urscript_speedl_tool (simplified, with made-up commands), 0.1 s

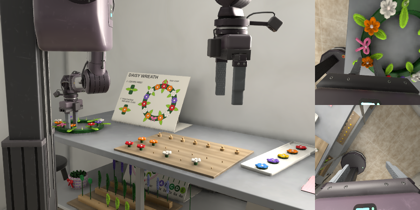R 149 103 686, 0 100 0, 9 0 -100, 110. L -409 393 1551, 0 100 0, 52 0 85, 34. Base. Camera 434, 0 18 98, 100 -1 0

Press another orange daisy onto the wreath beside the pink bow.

right: speedl(in_tool([0.000, 0.000, 0.000, 0.00, 0.00, 0.00]), a=5)
right: rq_move(0)
left: speedl(in_tool([0.002, -0.002, 0.013, 0.00, 0.00, 0.00]), a=5)
left: rq_move(189)
set_base([0.000, 0.000, 0.00])
